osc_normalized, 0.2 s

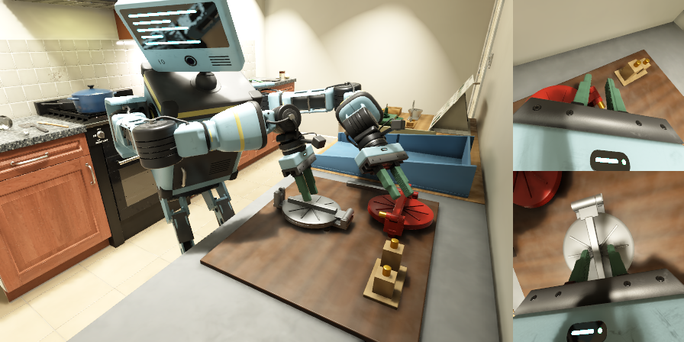R 549 88 88, 33 18 -93, 42 -91 -2, 33. L 731 201 132, 79 -20 -58, -24 -97 0, 27. Base. Camera 1063 -402 452, -78 49 -39, 54 84 -3

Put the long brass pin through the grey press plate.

[-0.044, -0.259, 0.075, 0.184, 0.063, 0.000, 1.00, 0.217, -0.256, 0.062, -0.002, 0.000, 0.177, 0.52, 0.000, 0.000, 0.000]
